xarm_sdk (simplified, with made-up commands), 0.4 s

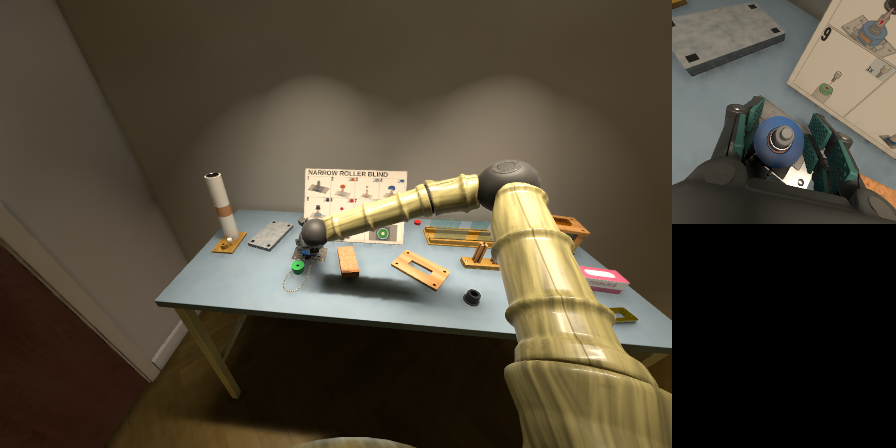R 836 -43 43, 68 8 -73, 11 -99 -1, 60. Head -11 34. Camera 137 -17 608, 81 -16 -56, -19 -98 0
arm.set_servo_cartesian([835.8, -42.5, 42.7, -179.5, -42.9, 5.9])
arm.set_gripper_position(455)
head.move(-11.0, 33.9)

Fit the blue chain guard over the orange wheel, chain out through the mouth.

arm.set_servo_cartesian([835.2, -41.7, 40.9, -179.5, -42.9, 5.9])
arm.set_gripper_position(555)
